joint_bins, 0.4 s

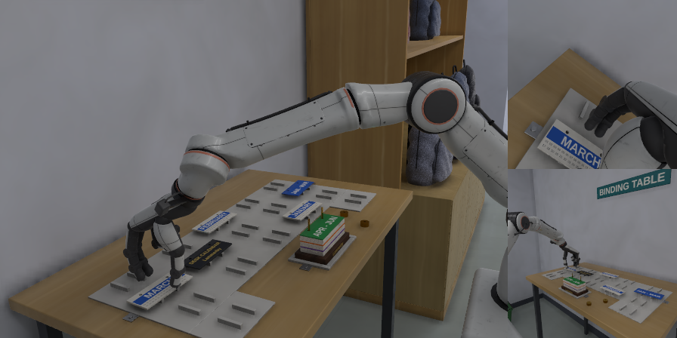R joints -31 39 68 -42 52 36, 756 357 46, 0 1 -100, 100 -5 0, 63, tips 21 24 176, 34 109 178, 9 109 178, -14 57 94, -31 55 84. Torso joints 376. Base. Camera 137 1026 542, 47 -83 -30, -88 -48 -5

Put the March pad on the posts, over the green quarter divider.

128 131 134 126 119 137 118 128 128 128 128 128 128 128 128 128 128 128 128 128 128 128 128 128 128 128
